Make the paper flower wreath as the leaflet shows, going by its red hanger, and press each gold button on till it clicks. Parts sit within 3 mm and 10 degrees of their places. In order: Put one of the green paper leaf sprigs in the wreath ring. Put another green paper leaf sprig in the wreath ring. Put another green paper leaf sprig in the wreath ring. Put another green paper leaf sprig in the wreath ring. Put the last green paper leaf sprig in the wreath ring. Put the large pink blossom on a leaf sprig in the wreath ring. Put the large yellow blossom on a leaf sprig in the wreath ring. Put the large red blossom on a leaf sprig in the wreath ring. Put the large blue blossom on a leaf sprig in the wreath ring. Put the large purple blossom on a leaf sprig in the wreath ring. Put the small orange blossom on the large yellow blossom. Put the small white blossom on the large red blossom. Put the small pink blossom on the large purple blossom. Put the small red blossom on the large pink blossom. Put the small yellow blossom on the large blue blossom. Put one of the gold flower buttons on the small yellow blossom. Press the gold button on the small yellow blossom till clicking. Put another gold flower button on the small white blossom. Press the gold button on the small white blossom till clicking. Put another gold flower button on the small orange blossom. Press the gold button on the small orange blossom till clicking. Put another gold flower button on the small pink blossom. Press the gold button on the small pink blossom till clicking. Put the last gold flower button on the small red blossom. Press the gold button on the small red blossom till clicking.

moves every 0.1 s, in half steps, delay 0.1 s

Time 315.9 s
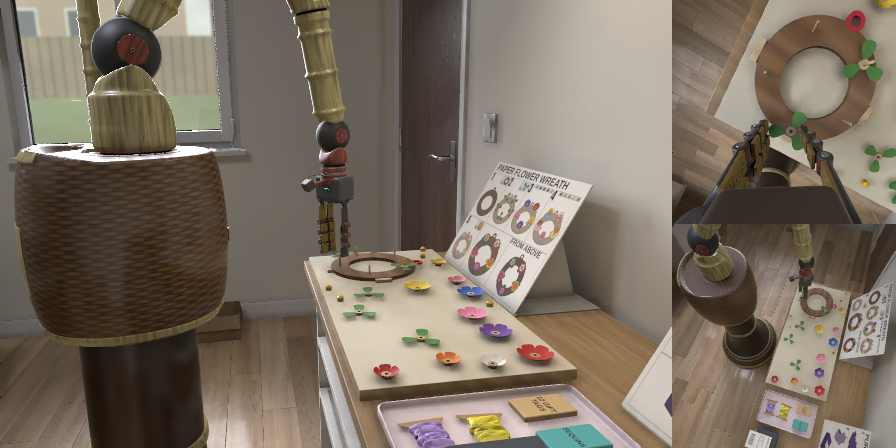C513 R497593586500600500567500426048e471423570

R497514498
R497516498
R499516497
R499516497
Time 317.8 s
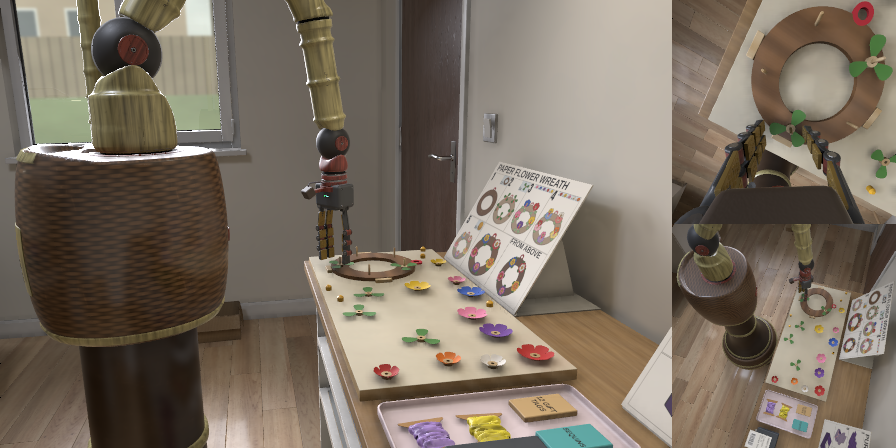C513 R497596585500600500567500426060e473425571

R512466423502526501500
R516490399500528500500
R518500390499530502500
R516498392499530502500
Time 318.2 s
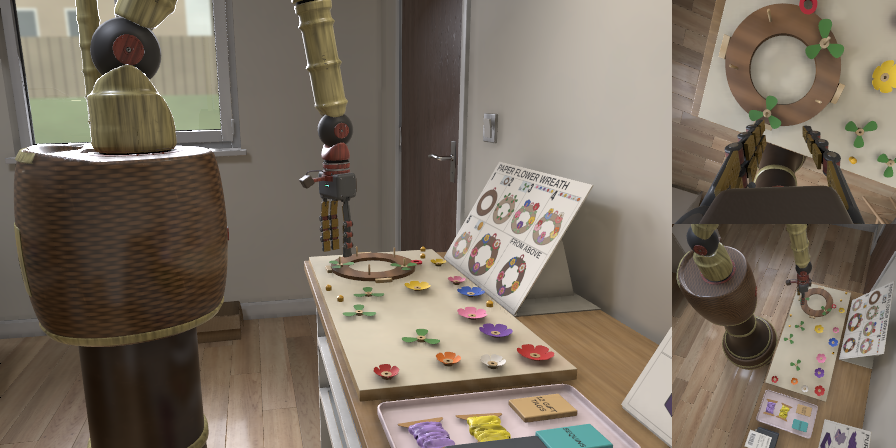C513 R500589571500600501552500415060e473419559

R515498391498528499500
R515498391498528499500
R515498391498530499500
R518498390498530499500
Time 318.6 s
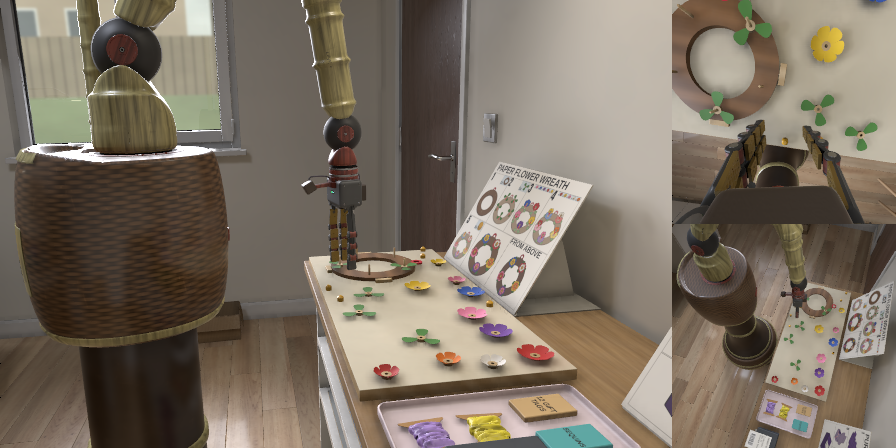C513 R503589548500600501533501406060e478418542

R518498390498528499500
R517500395497528501500
R514510403497528501500
R511522418498524499500
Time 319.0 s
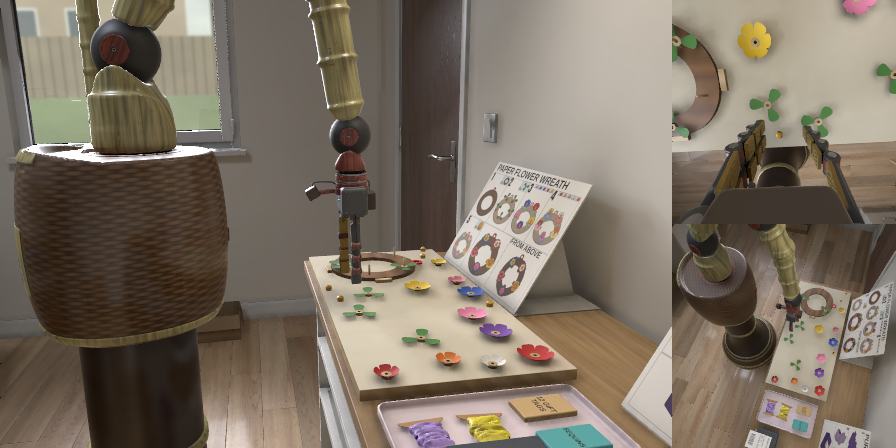C513 R507589525500600501512501401060e479419525

R507532449498514499500
R502532480498506499500
R499520497
hold
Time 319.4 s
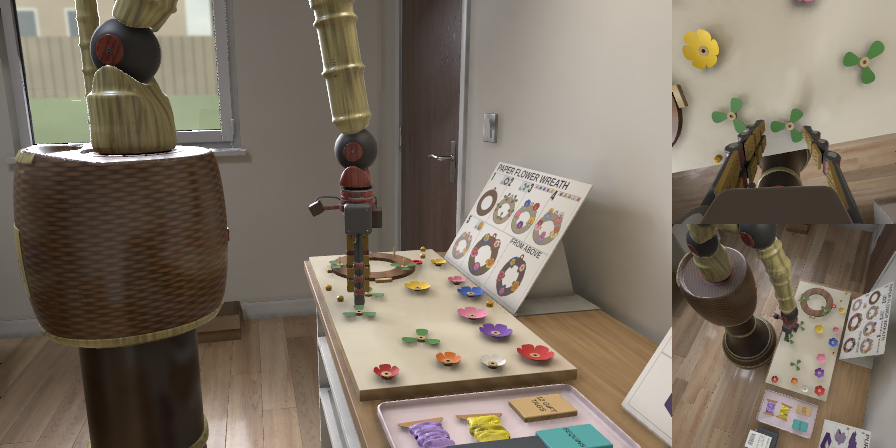C513 R509595513500600501500501400060e483425516

hold
hold
hold
hold
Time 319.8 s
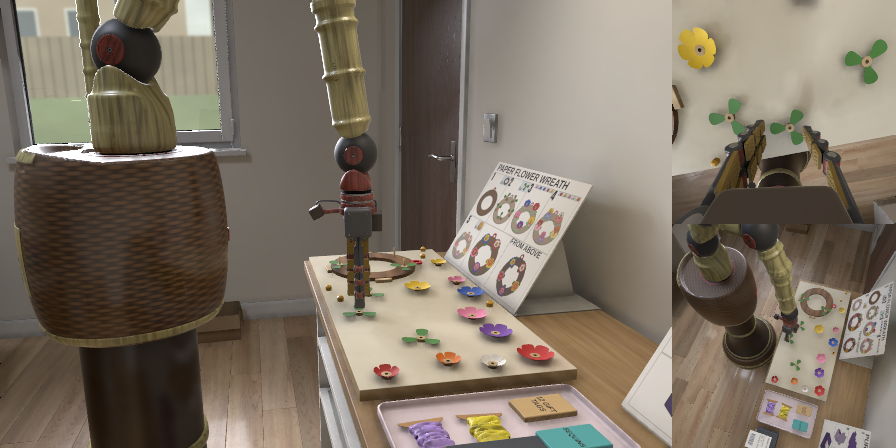C513 R509596513500600500500500400060e483425516

R499498502
R499502502
R496508502
R496516502
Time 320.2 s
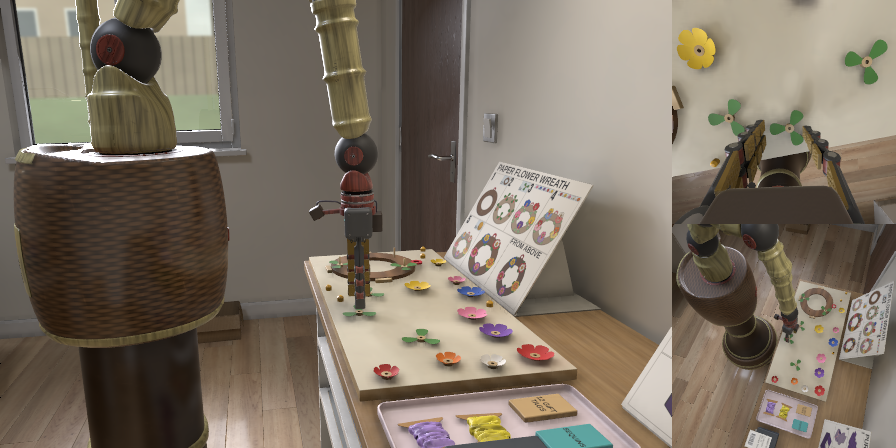C513 R509597513500600500500500400060e483426516

R496518502
R497516501
R497508501500500500487
hold
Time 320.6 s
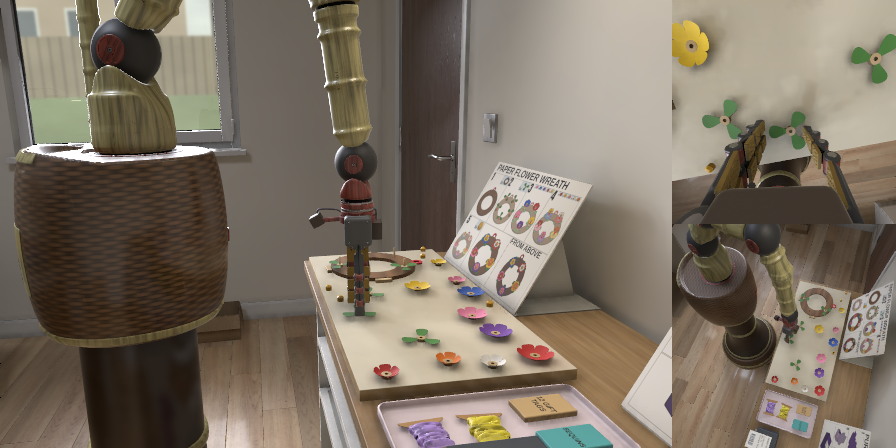C513 R509601513500600500500500400060e485430516

hold
hold
R497498501
hold
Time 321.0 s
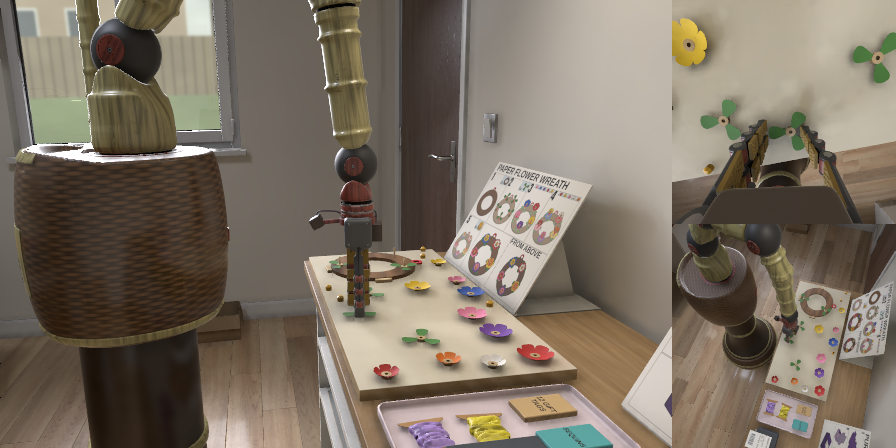C513 R509601513500600500500500400049e485430516

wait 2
R499494502
R499482502
R498466503500502500500
R498444510500506500500
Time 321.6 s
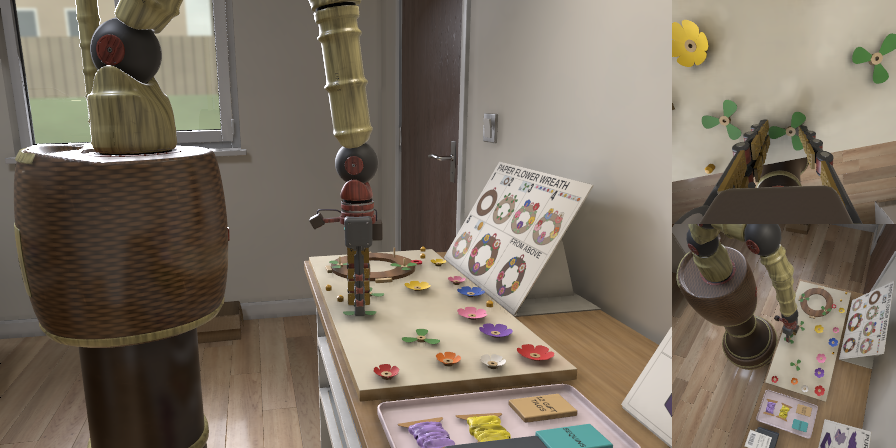C513 R509601514500600500500500400048e485429516

R498434528500512500500
R501450562500516500500
R502474592500516500500
R504490607500516500500
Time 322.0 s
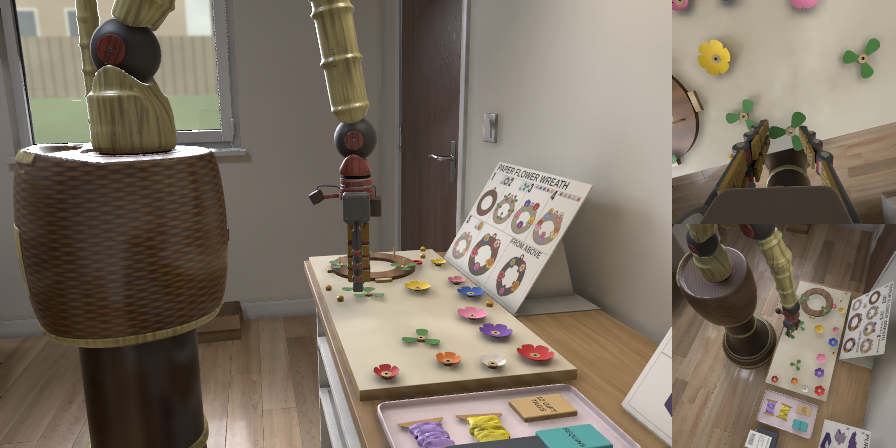C513 R509589520500600500492500400048e480419522

R503496612500518500500
R501498610502518501500
R500496609503518499500
R500496609503518499500
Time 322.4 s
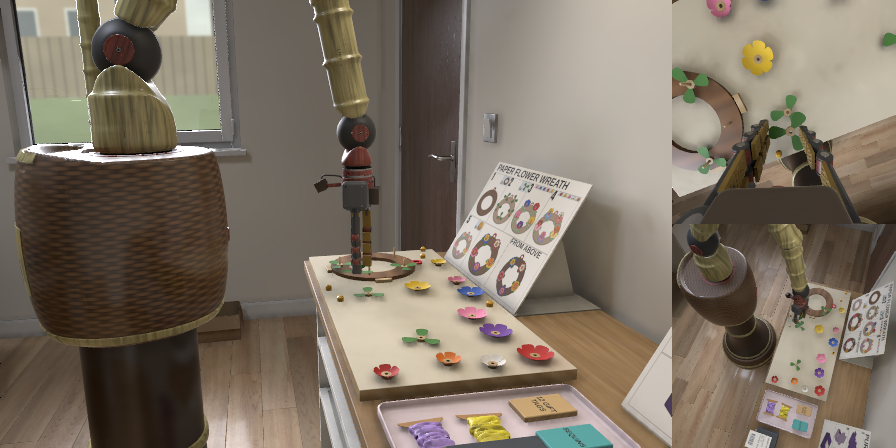C513 R510588543500600499479499402048e479419539

R501498610503518499500
R504498610503518499500
R504498610502518501500
R502498609502520501500
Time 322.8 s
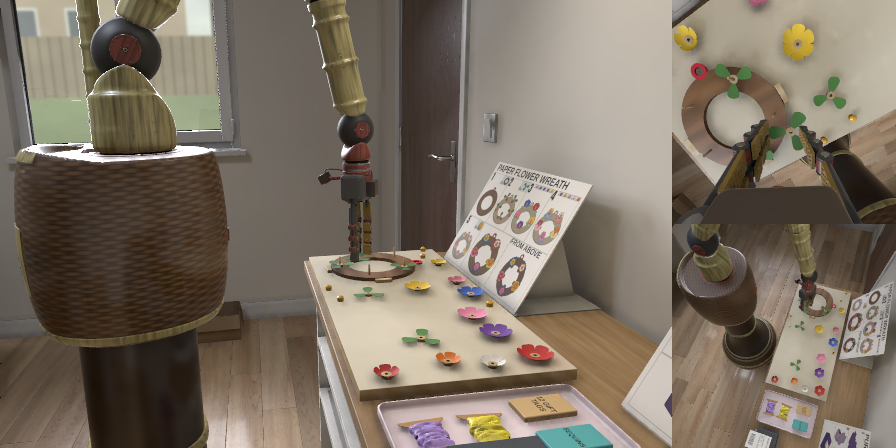C513 R511588564500600499468499405048e477420555

R502498609503518499500
R504496607503518499500
R503498604503518499500
R502502596503516499500
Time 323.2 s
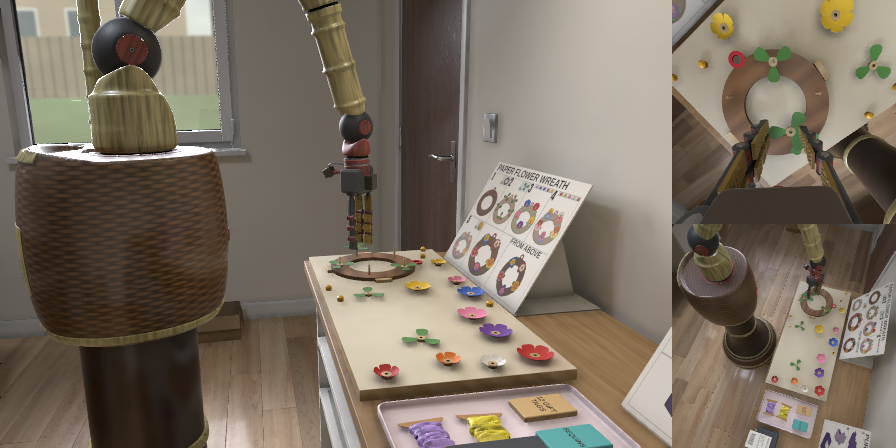C513 R512588588500600499455499411048e474423570

R501504579503512499500
R500512549
R501516523
R501510506
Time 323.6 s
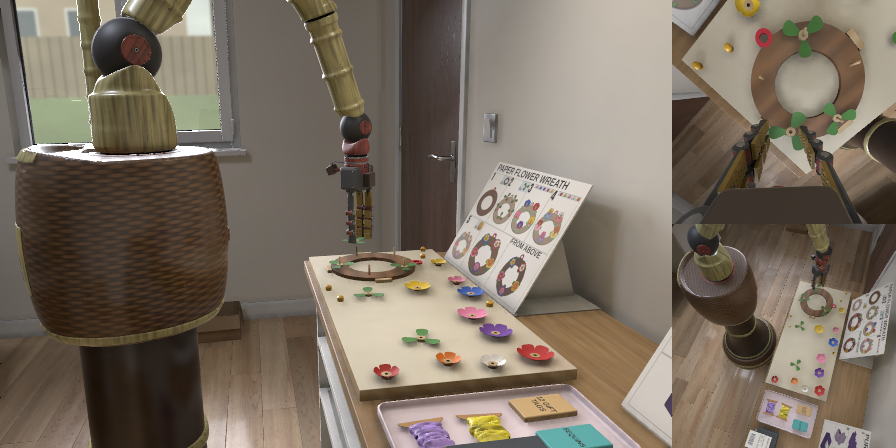C513 R512590608500600499446499416048e472427580

hold
hold
hold
hold
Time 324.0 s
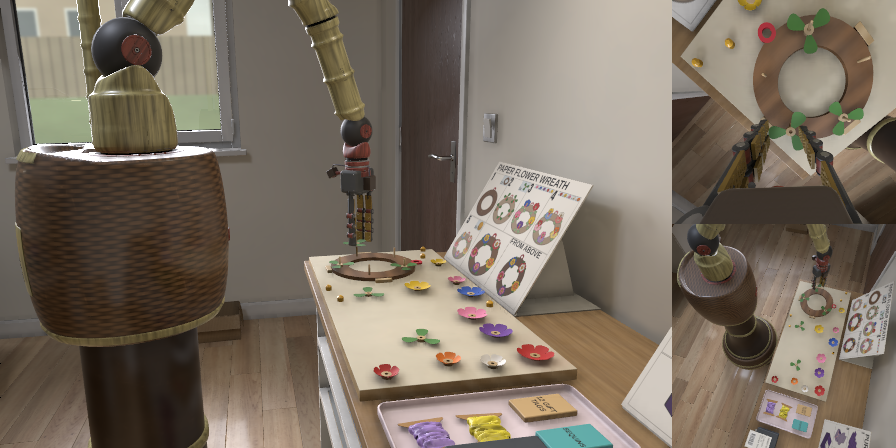C513 R512592609500600500446500416048e473429580

hold
R499498497
R499498494
R499498494
R499498494
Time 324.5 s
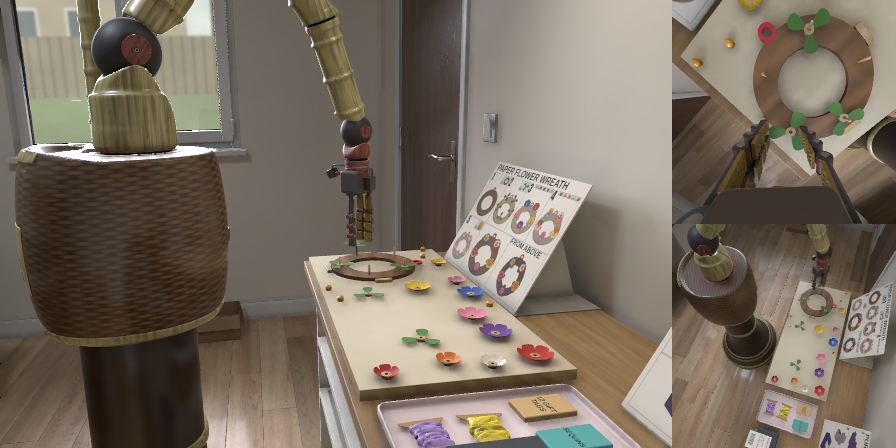C513 R512592609500600500446500416048e473429580

R499500497
R499504497
R498508499
R499512497
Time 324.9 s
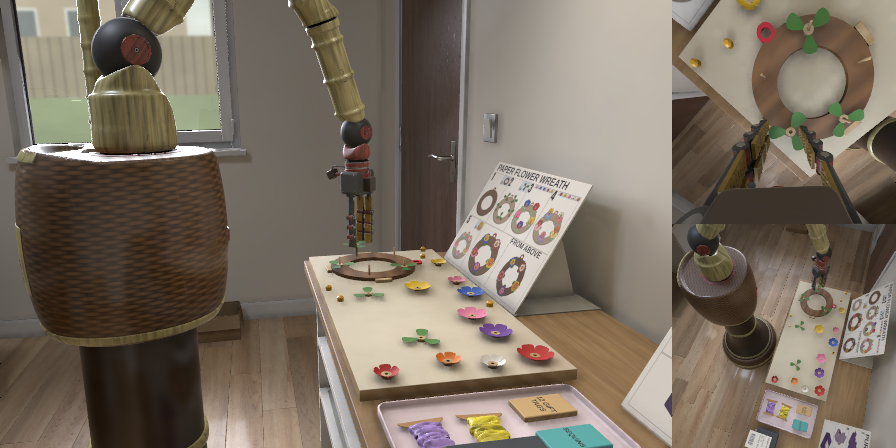C513 R512593608500600500446500416048e473430580

R499516497
R498516496
R497516498
R498514499500500500512
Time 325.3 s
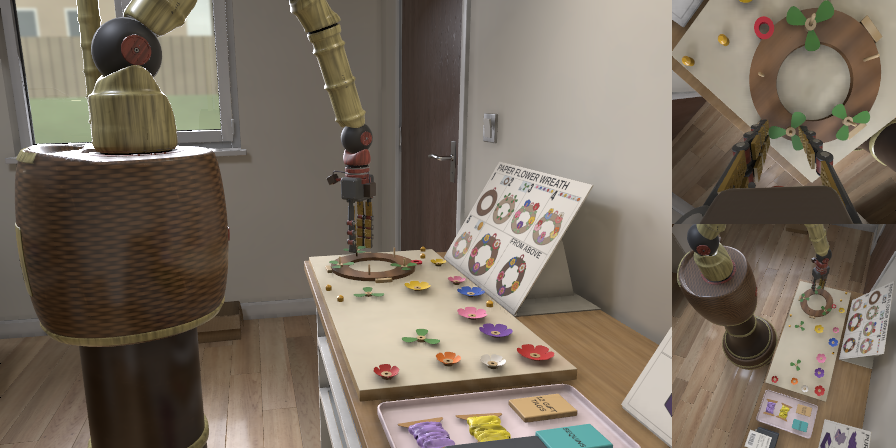C513 R512597608500600500446500416048e474433581

R499510497
hold
hold
hold
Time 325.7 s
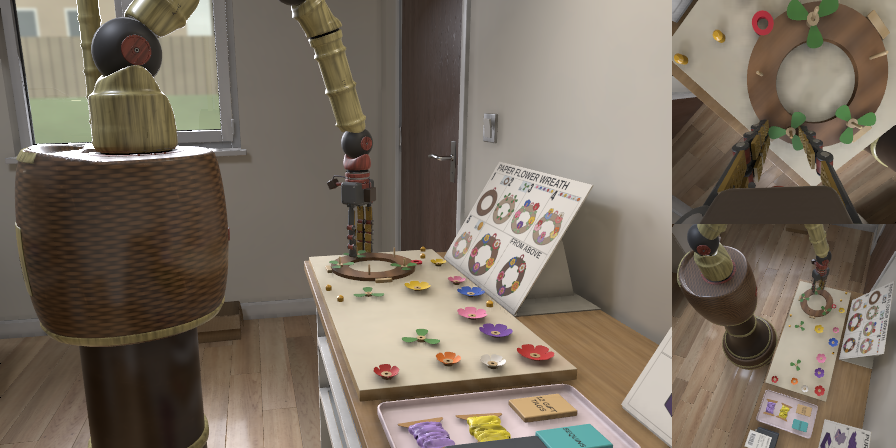C513 R512599608500600499446500416048e475435582

hold
hold
hold
R498492499
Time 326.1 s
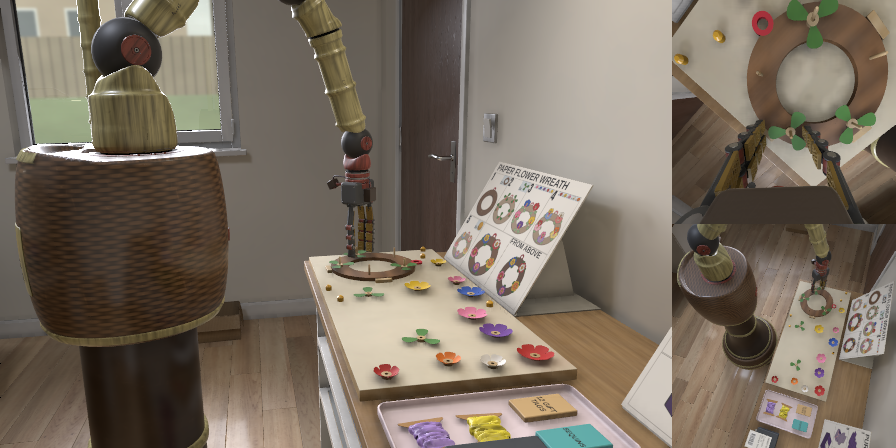C513 R512599608500600500446500416060e475435582

R497480498
R498466492
R502450480502496501500
R507446459502492501500
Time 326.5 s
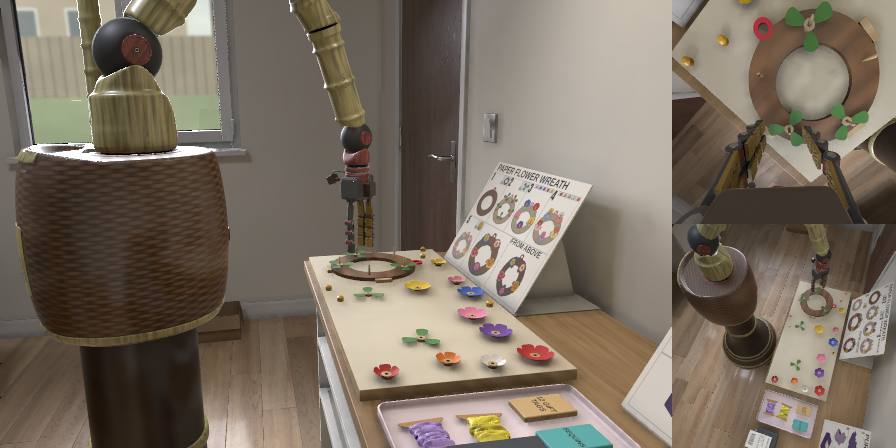C513 R512595607500600500446500416060e474432581

R512466426500492500500
R517488402500492500500
R518498393500492500500
R520498394498492499500
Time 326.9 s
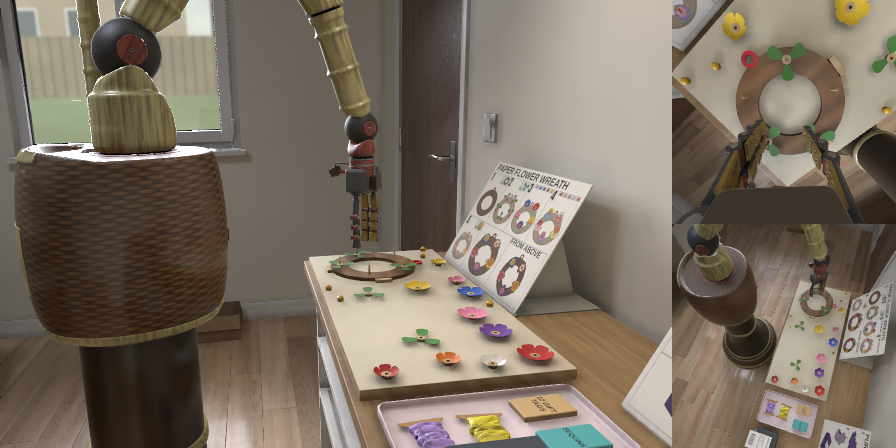C513 R515589591500600501452501413060e475425571

R520498394498492499500
R515498394497492501500
R517496395497492501500
R518498393498492499500
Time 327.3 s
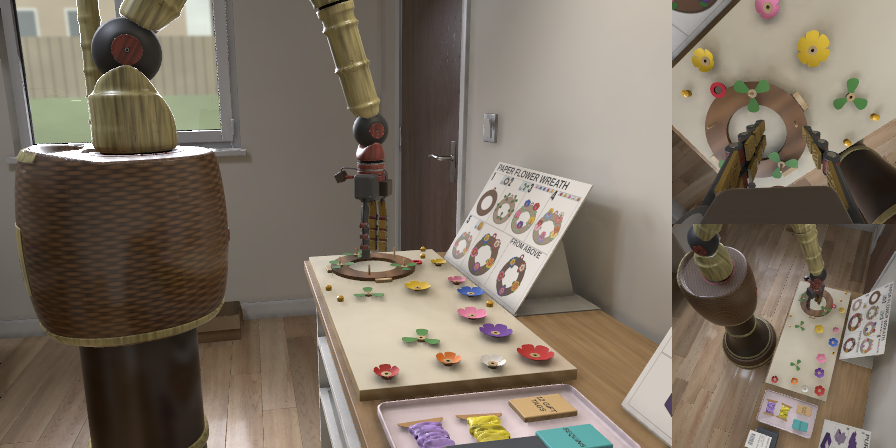C513 R520589569500600500457500410060e480423557

R518498393498492499500
R518498393500492500500
R520496394498492499500
R517498395497492501500
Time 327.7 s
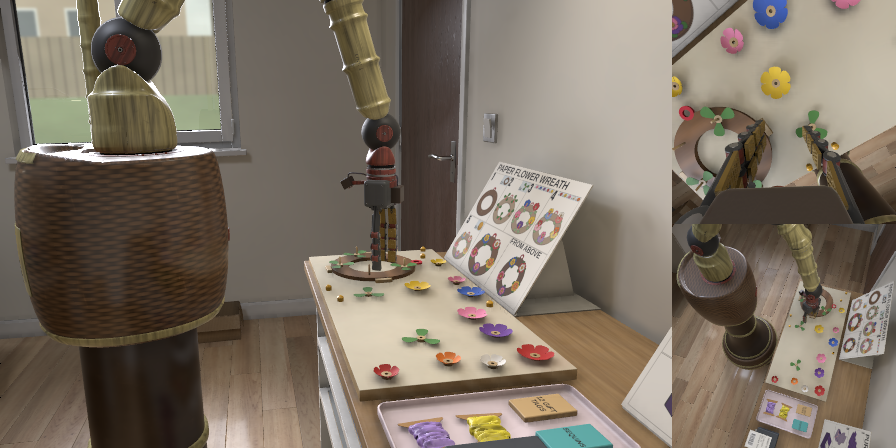C513 R524589546500600501463501407060e483423541

R516498397497492501500
R519498396498492499500
R519496396498492499500
R519496396498492499500
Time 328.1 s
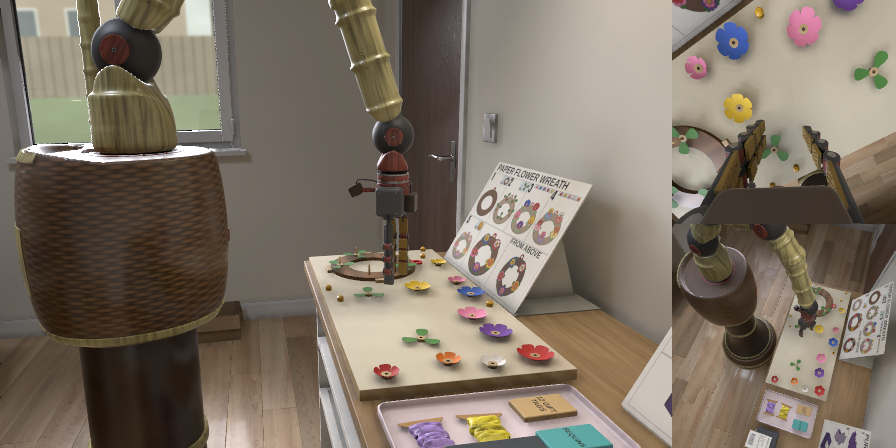C513 R527589526500600501468501405060e485424526

R516496397498492499500
R516498397497492501500
R517496398497492501500
R518500400498492499500
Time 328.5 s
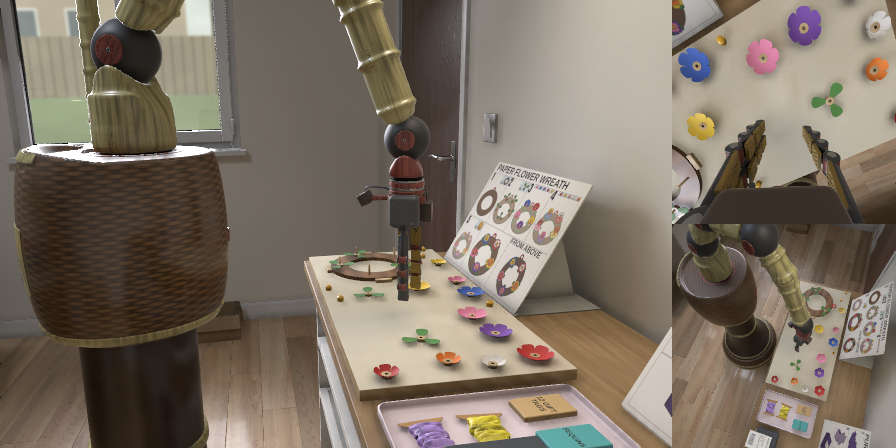C513 R532589501500600501474501403060e486426511

R514510410498492499500
R512520426498494499500
R506528456497496501500
R501530481
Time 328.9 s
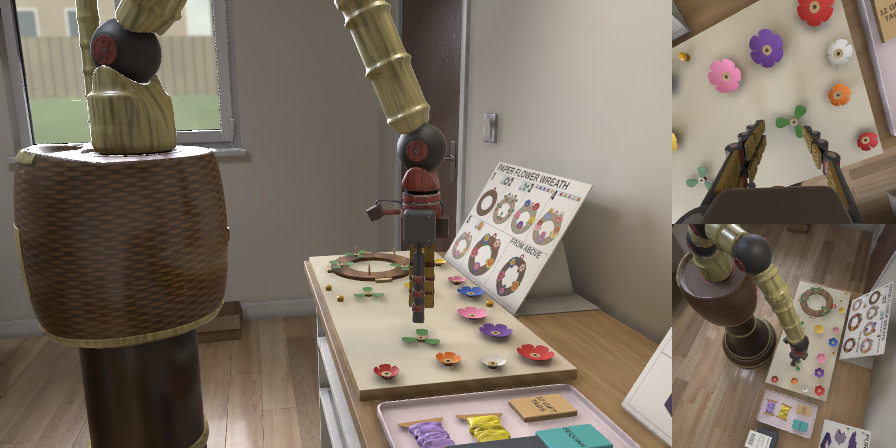C513 R536593483500600501479501402060e486431499

R498518499
hold
hold
hold
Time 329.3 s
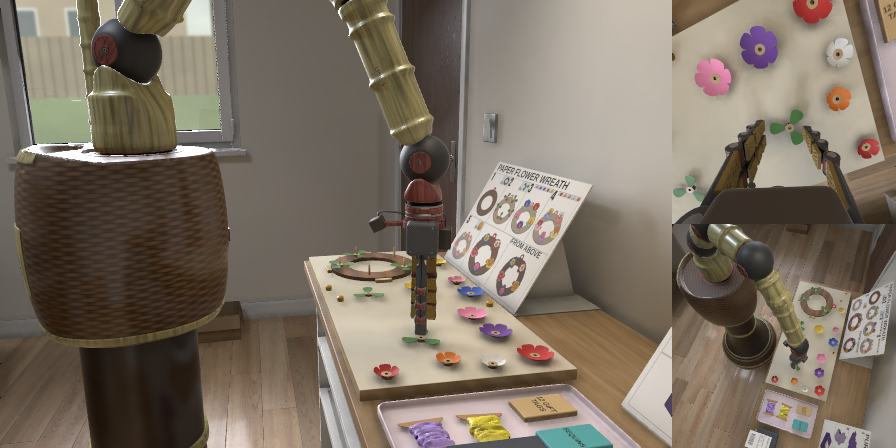C513 R536596482499600500480500402060e488435497

hold
hold
R499500502
R499508502
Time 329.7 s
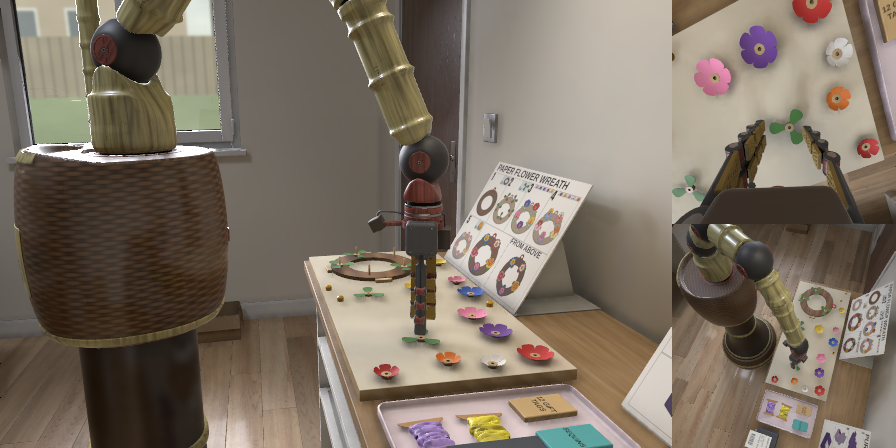C513 R536597482500600500480500402060e488435497

R498516503
R496520502
R497516501499498497487
R497508501
